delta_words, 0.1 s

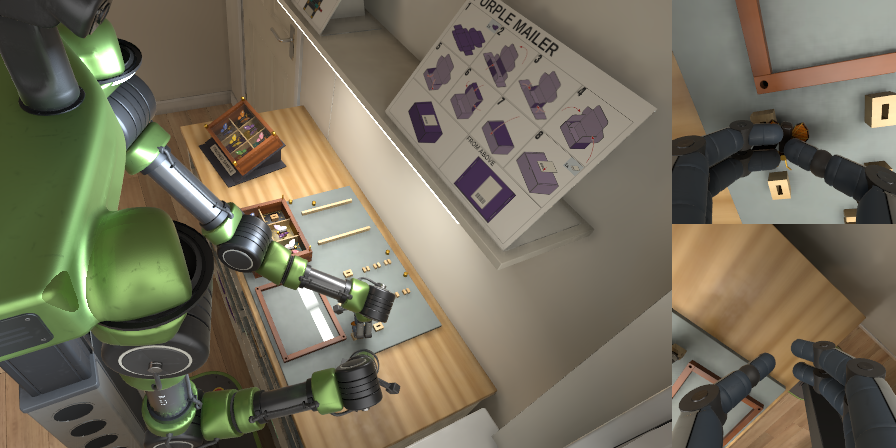R 156 1017 388, 0 100 1, -33 1 -94, 14, tips 0 -16 146, 12 15 147, -12 15 147. L 193 1150 627, 1 100 -5, -17 5 98, 1, tips 0 9 128, 12 -10 130, -12 -10 130. Base. Camera 1982, 8 75 66, 99 -11 0

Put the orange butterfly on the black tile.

R right 0 close 1t500500500i500500500m500499500 L up 2 close 1t500499500i500503498m500503499 B500500500
